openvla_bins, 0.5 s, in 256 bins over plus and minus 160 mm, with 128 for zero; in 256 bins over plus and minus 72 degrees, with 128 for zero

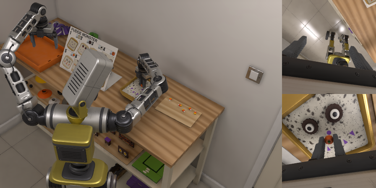R 11 -61 2111, -4 73 68, 59 57 -57, 22. L -512 -261 1749, -4 73 68, 100 8 -3, 110. Base. Camera 1477, 4 -73 -68

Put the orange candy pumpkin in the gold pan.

129 138 138 128 129 129 31 128 128 128 128 128 128 255 128 128 128
